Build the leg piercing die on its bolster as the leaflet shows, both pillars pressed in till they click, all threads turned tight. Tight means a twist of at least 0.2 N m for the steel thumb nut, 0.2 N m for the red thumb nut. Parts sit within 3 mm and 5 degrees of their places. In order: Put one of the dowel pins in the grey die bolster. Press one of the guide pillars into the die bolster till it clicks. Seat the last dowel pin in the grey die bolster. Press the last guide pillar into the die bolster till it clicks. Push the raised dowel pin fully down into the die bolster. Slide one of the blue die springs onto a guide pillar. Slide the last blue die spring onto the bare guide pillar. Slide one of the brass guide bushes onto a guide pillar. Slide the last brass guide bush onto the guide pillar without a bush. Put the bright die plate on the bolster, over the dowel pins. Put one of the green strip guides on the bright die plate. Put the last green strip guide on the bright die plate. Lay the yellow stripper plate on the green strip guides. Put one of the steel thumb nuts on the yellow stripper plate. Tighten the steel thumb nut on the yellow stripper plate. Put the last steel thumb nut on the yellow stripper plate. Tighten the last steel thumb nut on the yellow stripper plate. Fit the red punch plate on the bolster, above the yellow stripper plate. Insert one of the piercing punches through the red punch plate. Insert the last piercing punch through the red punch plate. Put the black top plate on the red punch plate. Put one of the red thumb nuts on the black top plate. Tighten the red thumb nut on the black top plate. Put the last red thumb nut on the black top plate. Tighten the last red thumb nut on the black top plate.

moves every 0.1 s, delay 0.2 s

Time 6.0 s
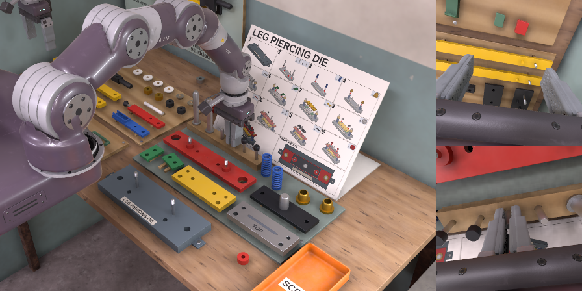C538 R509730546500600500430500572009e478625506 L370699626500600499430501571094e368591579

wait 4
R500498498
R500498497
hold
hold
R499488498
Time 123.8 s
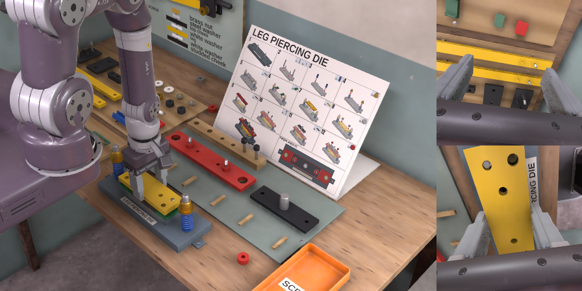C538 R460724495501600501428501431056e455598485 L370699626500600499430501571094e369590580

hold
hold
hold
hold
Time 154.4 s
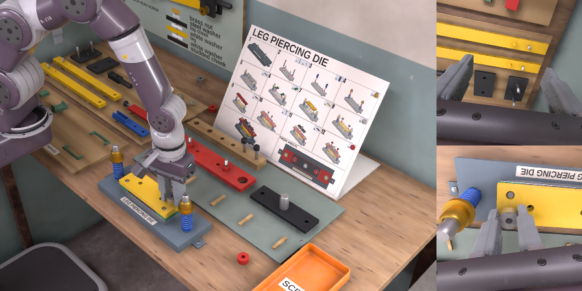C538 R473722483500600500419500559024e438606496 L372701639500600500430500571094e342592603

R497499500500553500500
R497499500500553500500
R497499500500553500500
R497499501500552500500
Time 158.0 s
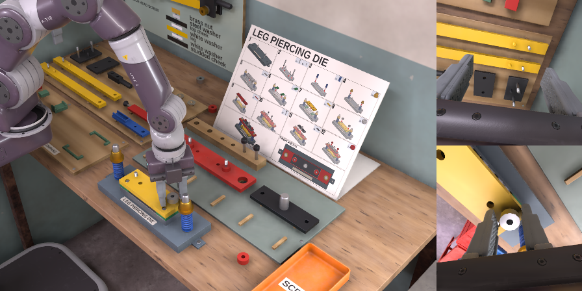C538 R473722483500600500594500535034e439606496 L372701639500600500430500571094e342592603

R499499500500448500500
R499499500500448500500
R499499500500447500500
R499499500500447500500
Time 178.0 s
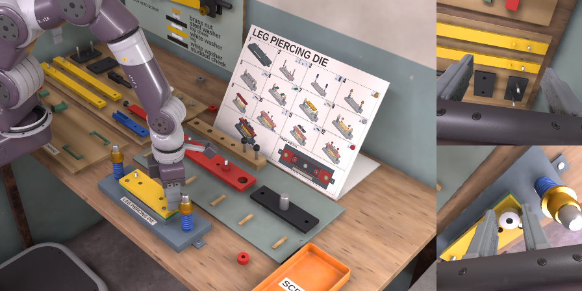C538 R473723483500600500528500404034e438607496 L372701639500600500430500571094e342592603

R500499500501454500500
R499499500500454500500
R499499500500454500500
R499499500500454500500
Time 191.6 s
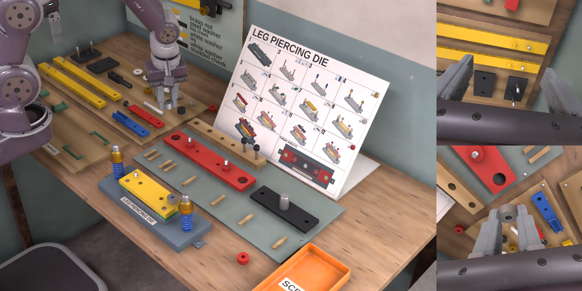C538 R466708556495599514406500465024e428598530 L372701639500600500430500571094e342592603

R490500465509484506500
R490501466508484506500
R491504471506486506500
R493507478504489505500
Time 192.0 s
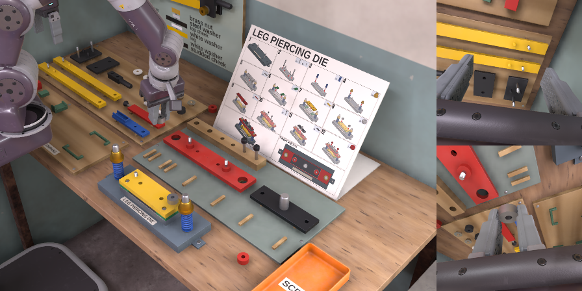C538 R462708541483595526417501444024e429598519 L372701639500600500430500571094e342592603

R496505487502493503500
hold
hold
hold
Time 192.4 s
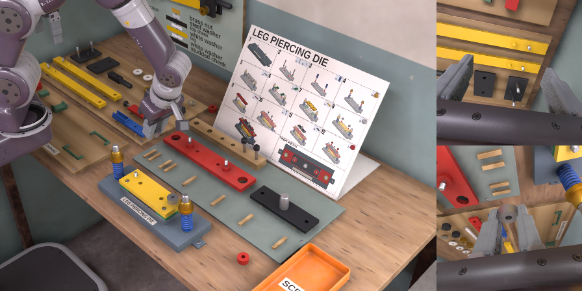C538 R459710531472592529428500431024e434602514 L372701639500600500430500571094e342592603

hold
hold
R498499500
hold
hold
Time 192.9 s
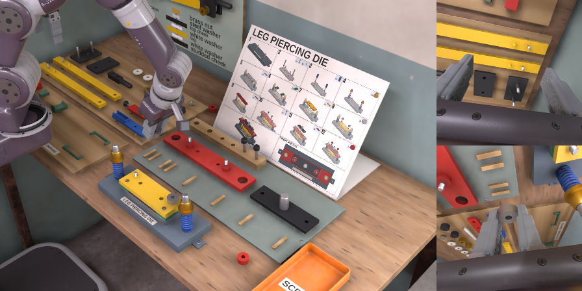C538 R459710531472592529428500431024e434602514 L372701639500600500430500571094e342592603

hold
B496498500
B485494500
B471488500
B460484500
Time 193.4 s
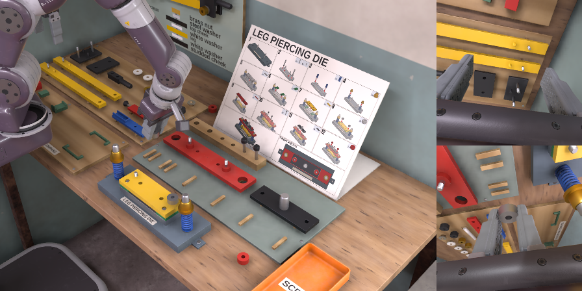C538 R459710531472592528428500431024e434601513 L372701639500600500430500571094e341592602

B457482500
B462484500
R502501503500500500500 B475490500
hold
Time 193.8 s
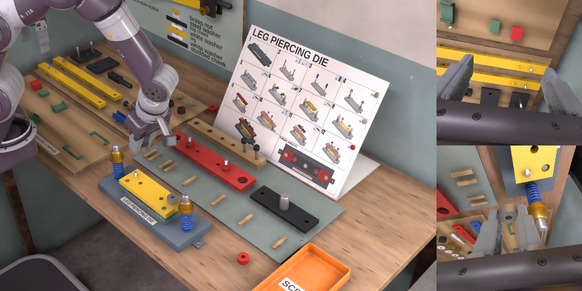C538 R451710515472592529428500431024e427601497 L365700622500600501430500571094e334592586

hold
hold
hold
R498498496
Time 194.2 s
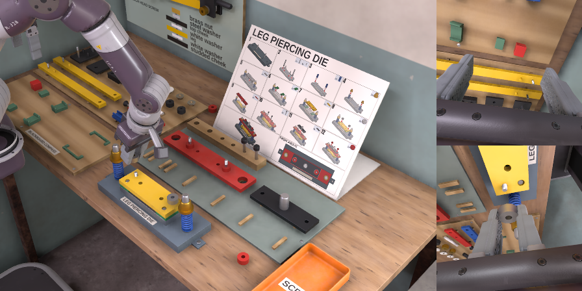C538 R449710509472592529428500431024e425602492 L363701617500600500430500571094e332593581

hold
hold
hold
R499502500
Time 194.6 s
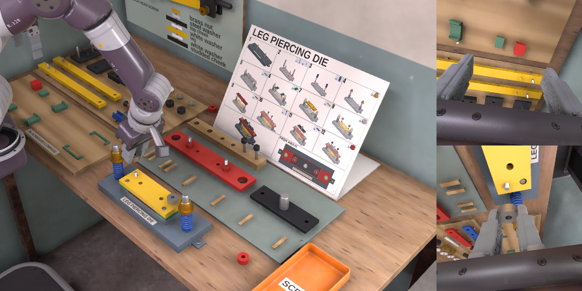C538 R449710509472592529428500431024e425601491 L363701617500600500430500571094e332592580

R499506499
R499511499
R499515499
R499510500
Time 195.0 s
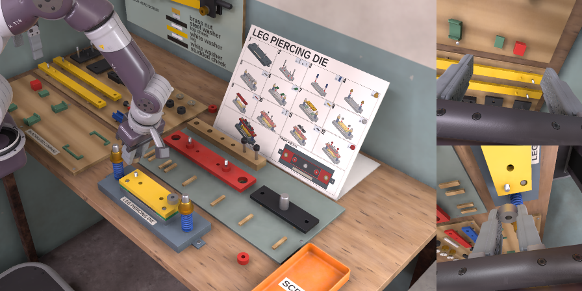C538 R449711509472592529428500430024e425602491 L363701617500600500430500571094e332592581

hold
hold
hold
R498505499
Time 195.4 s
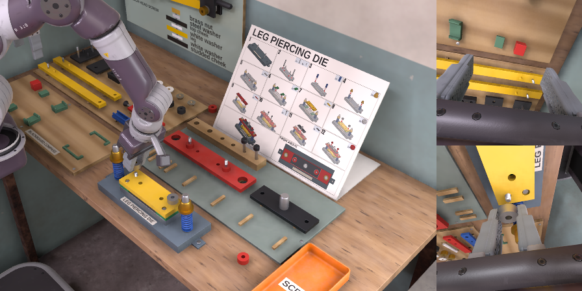C538 R449716509472592529428500431024e428605492 L363701617500600500430500571094e332592581

R498510499
R499510499
R499508500500500500500
R499505500
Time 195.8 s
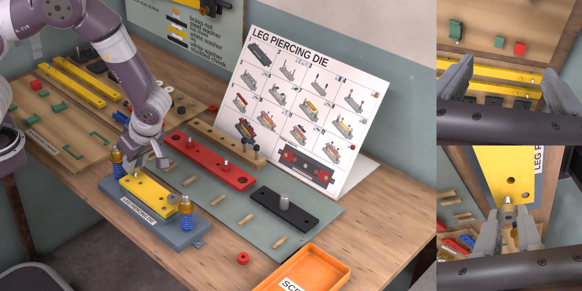C538 R449718509472592529428500431024e429607492 L363701617500600500430500571094e332592581

R499501500
hold
hold
R499501500500499500512
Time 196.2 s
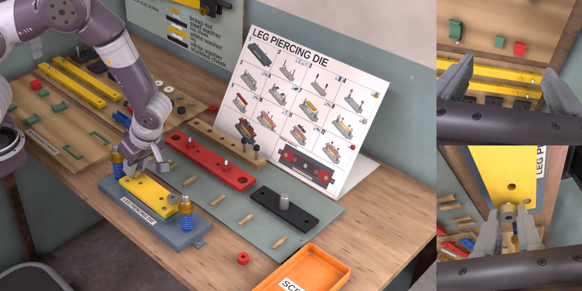C538 R449720509472592529428500431023e431608491 L363701617500600500430500571094e332592581

hold
R499500500500500500500
hold
R500499499497500497500
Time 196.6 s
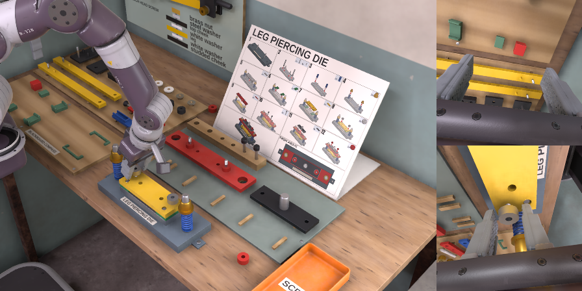C538 R449721509472591529428500430035e431608492 L363701617500600500430500571094e332592581

R501500498492500492500
R500500498488500488500
R500499498487500487500
R501499497487500487500
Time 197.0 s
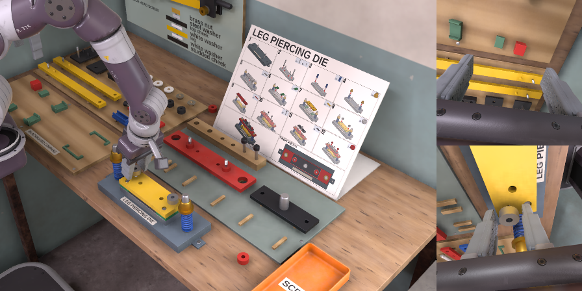C538 R449721508479595521428500431035e429607493 L363701617500600500430500571094e332592581

R501500497487500487500
R501499499490500490500
hold
hold
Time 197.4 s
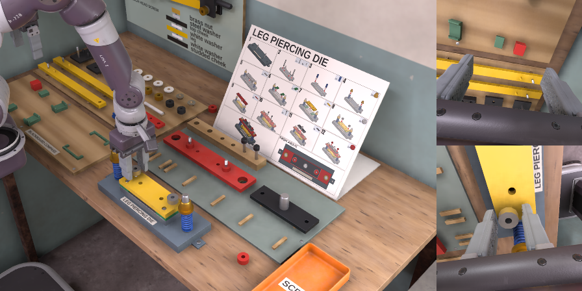C538 R450722508498600502428500431035e422602499 L363701617500600500430500571094e332592581

hold
R500500499500512500464
R499500499500525500500
R499499500500537499500
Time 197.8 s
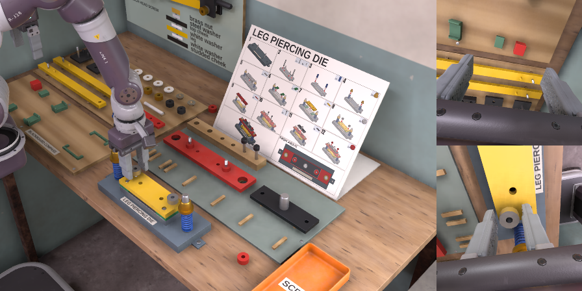C538 R450721508500600500426500433035e421601501 L363701617500600500430500571094e332592581

R499499500500547499500
R499499500500552500500
R499499500500553500500
R499499500500552500500
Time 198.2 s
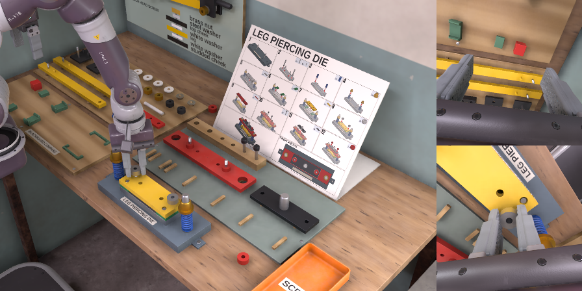C538 R450722508500600500401500488023e421601501 L363701617500600500430500571094e332592581

R499499500500552500500
R499499500500552500500
R499499500499552500500
R499499500499553500500
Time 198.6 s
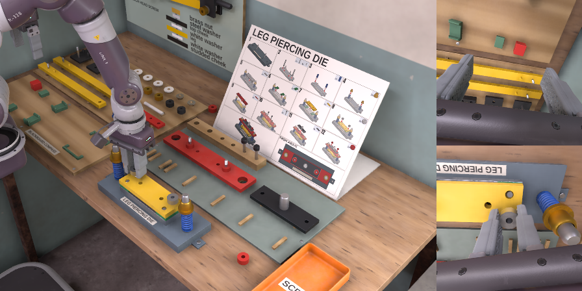C538 R450722507500600500422500563023e421602501 L363701617500600500430500571094e332592581

R498499500500553500500
R498499500500552500500
R498500500499552500500
R498500500499552500500
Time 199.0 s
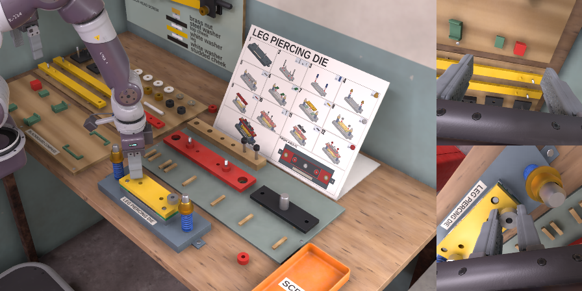C538 R450722507500600500492500600023e421602501 L363701617500600500430500571094e332592581

R498500500499552500500
R498500500499553500500
R498500500499552500500
R499500500499552500500
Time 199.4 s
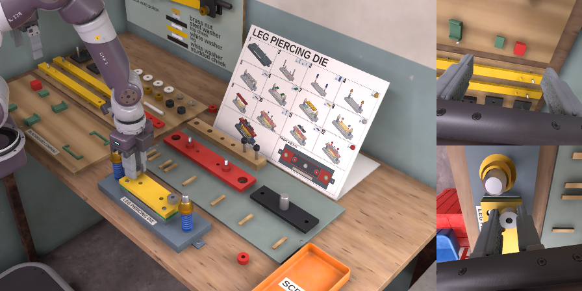C538 R450722507500600500566500575023e421602501 L363701617500600500430500571094e332592581

R499500501499552500500
R499500501499552500500
R499500501500552500500
R499500501500553500500
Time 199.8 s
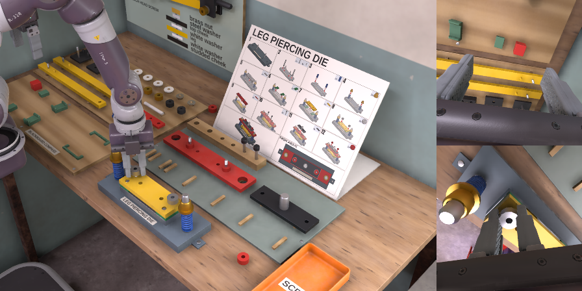C538 R450722507500600500600500505023e421602501 L363701617500600500430500571094e332592581

R499500501499553500500
R499500501499552500500
R499500501500548500500
R499500500500530500500
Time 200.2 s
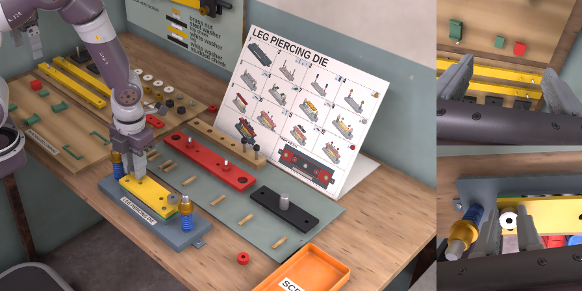C538 R450722507500600500573500432023e421602501 L363701617500600500430500571094e332592581

hold
hold
R499500500500500500500
R499500501500498500511
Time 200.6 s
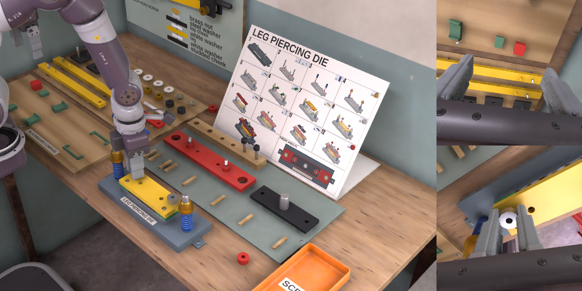C538 R450722507500600500544500410023e421602501 L363701617500600500430500571094e332592581

R499500501500488500500
R499500500500476500500
R499500500500463500500
R499500500500452500500
R499499500500448500500
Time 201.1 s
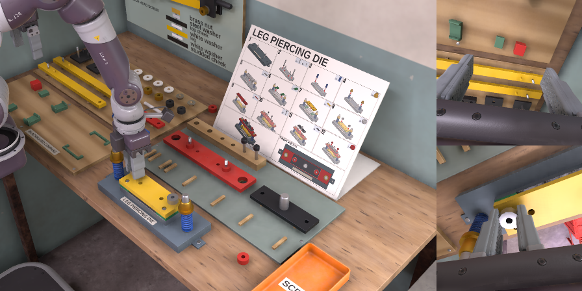C538 R450722507500600500559500419023e421602501 L363701617500600500430500571094e332592581

R499499500501448500500
R500499500501447500500
R500499499500447500500
R499499499500448500500
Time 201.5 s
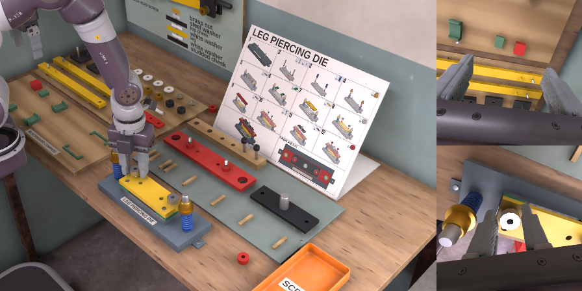C538 R450722508500600500598500483034e421602501 L363701617500600500430500571094e332592581

R499499500500448500500
R499499500500448500500
R499499499500447501500
R499500499500447501500
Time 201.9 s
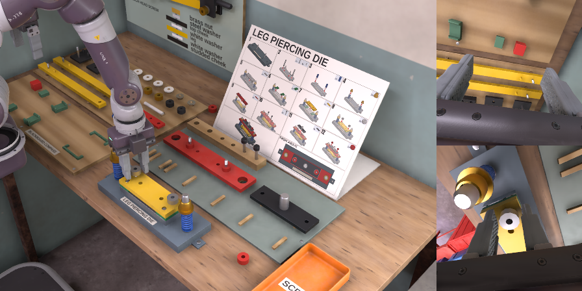C538 R450722508500600500581500559034e421602501 L363701617500600500430500571094e332592581

R499500500501448500500
R499499500501448500500
R499499499500448500500
R499499499500448500500
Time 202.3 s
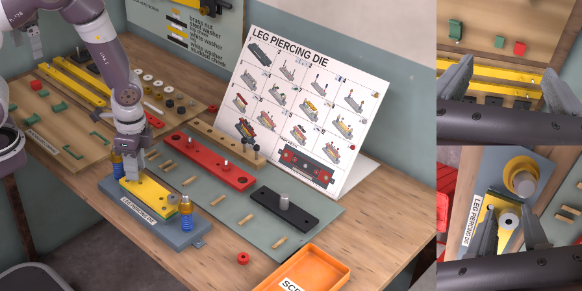C538 R450722508500600500513500599034e422602501 L363701617500600500430500571094e332592581

R499499500500447500500
R499499500500448500500
R499499500500448500500
R499499499500448500500
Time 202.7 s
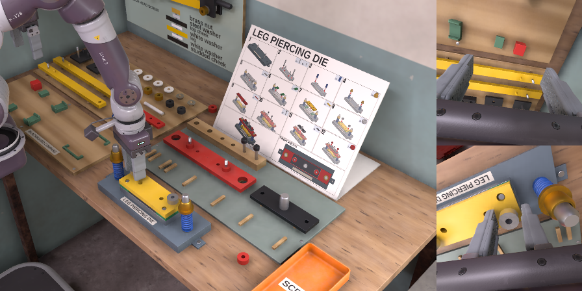C538 R450722508500600500438500578034e421602501 L363701617500600500430500571094e332592581

R499500499500447500500
R499500500500447500500
R499499500500448500500
R499499499500448500500
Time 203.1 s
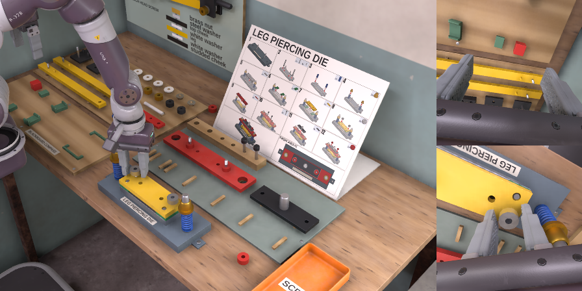C538 R450722507500600500400500509034e422602501 L363701617500600500430500571094e332592581

R499499499500447500500
R499499500501447500500
R499499500501448500500
R499499499500448500500
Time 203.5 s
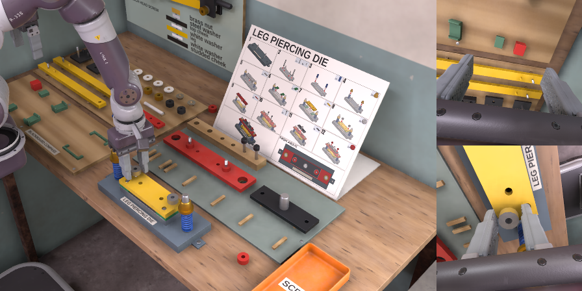C538 R450722507500600500424500435034e422602501 L363701617500600500430500571094e332592581

R499499499500451500500
R500499500500470500500
R500499500500490500500
hold
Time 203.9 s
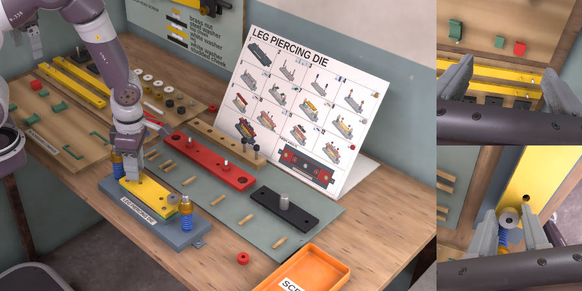C538 R450722507500600500493500400034e422601501 L363701617500600500430500571094e332592581

hold
R499500499500512500466
R499500499500525500500
R499499500500538500500
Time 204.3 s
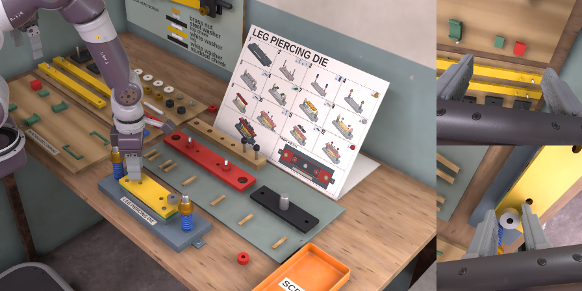C538 R450722508500600500502500400034e422602501 L363701617500600500430500571094e332592581

R499499500500548500500
R499499500500552499500
R499499500499553500500
R499499500499553500500
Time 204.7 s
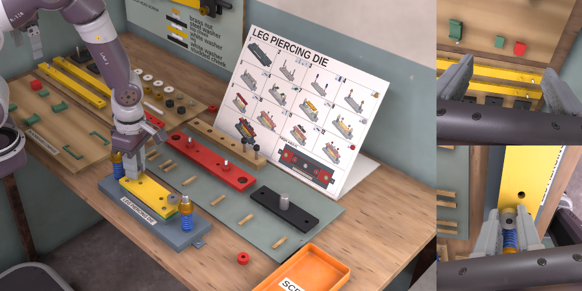C538 R450722507500600500450500414023e422602501 L363701617500600500430500571094e332592581

R499499500500552500500
R499499500500552500500
R499499500499553500500
R498499500500553500500
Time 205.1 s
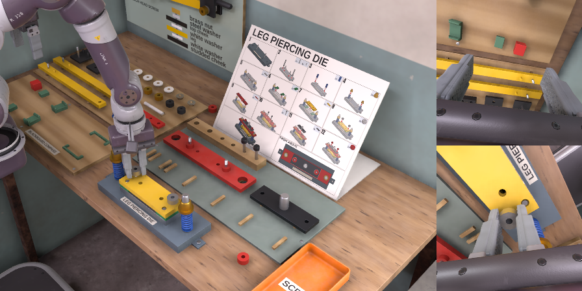C538 R450722507500600500403500477023e422602501 L363701617500600500430500571094e332592581

R498499500500552500500
R498499500499552500500
R498499500499553500500
R498499500500553500500
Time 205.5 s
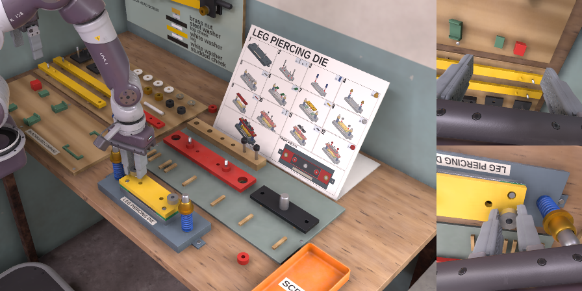C538 R450722507500600500416500554023e422602501 L363701617500600500430500571094e332592581

R498499500500552500500
R498499500500552500500
R498499500500553500500
R498499500499553500500
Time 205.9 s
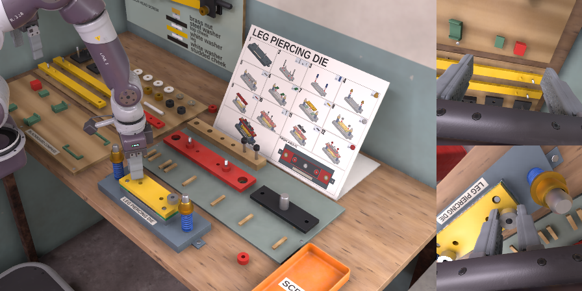C538 R450722507500600500480500598023e422602501 L363701617500600500430500571094e332592581

R498499500499552500500
R498499500500552500500
R498499500500553500500
R498499500499553500500
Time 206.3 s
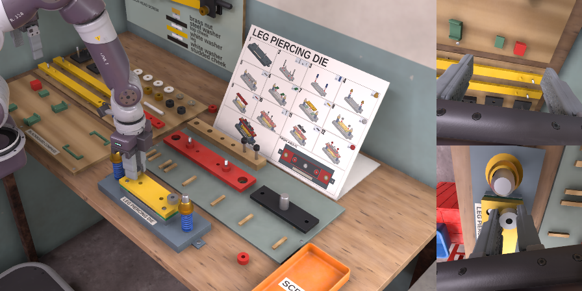C538 R450722507500600500557500582023e422602501 L363701617500600500430500571094e332592581

R498499500500552500500
R498499500500552500500
R498499500500553500500
R498499500500553500500
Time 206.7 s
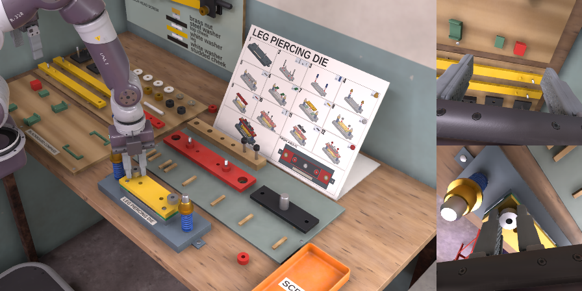C538 R450722507500600500599500516023e422602501 L363701617500600500430500571094e332592581

R499499500499553500500
R499499500500552500500
R499499500500549500500
R499499500499530500500
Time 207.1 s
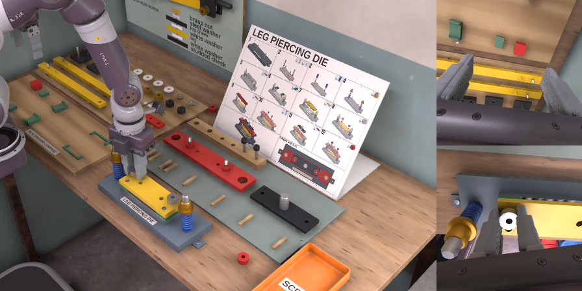C538 R450722507500600500579500439023e422602501 L363701617500600500430500571094e332592581

R499499500500510500500
hold
hold
R499499500500488500511
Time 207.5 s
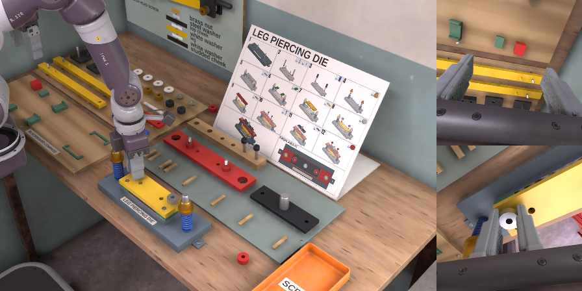C538 R450722507500600500543500410023e422602501 L363701617500600500430500571094e332592581

R499499500500475500500
R499499500500462500500
R499499500500453500500
R499499500500449500500
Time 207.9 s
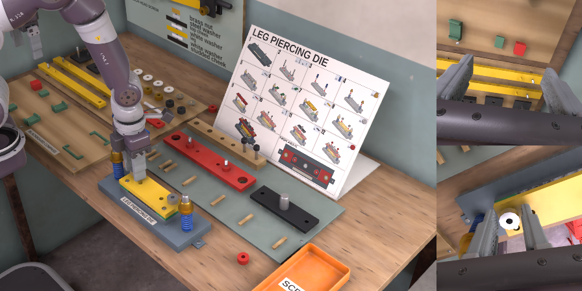C538 R450722507500600500559500419034e422602501 L363701617500600500430500571094e332592581

R499499499500447500500
R499499499501447500500
R499499500501448501500
R499500500500448500500
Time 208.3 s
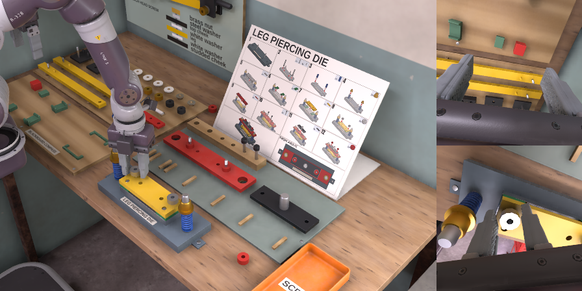C538 R450722508500600499598500483034e422602501 L363701617500600500430500571094e332592581

R499500499500447500500
R499499499500447500500
R499499500500448500500
R499499500500448500500
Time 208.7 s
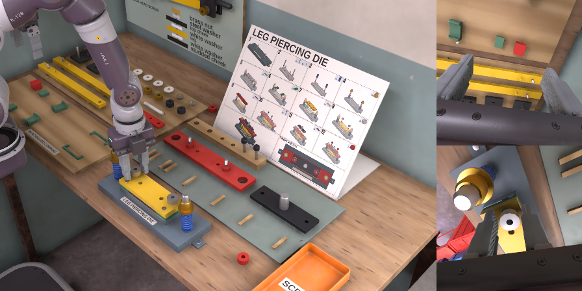C538 R450722507500600500581500559034e422602501 L363701617500600500430500571094e332592581

R499499500500447501500
R500499499500447501500
R500499499501448500500
R499499499501448500500
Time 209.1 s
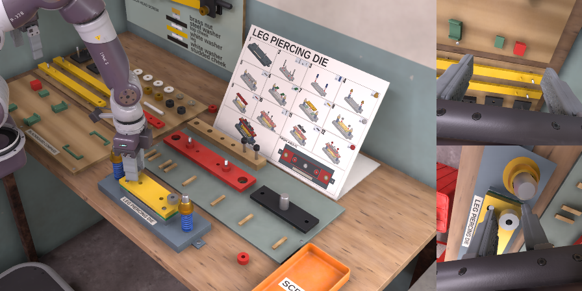C538 R450722508500600500513500599034e422602501 L363701617500600500430500571094e332592581

R498499500500448500500
R499499500500448500500
R499499500500447500500
R499499499500447500500
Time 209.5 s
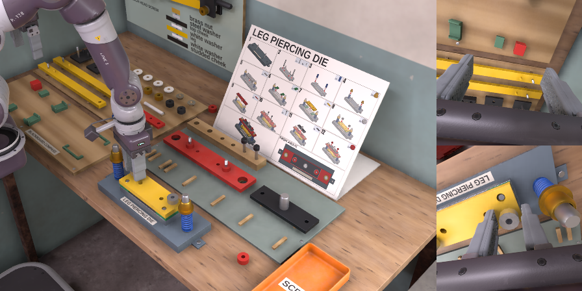C538 R450722507500600500438500578034e422602501 L363701617500600500430500571094e332592581

R499500499500448500500
R499500500500448500500
R499499500500447500500
R500499499501447500500
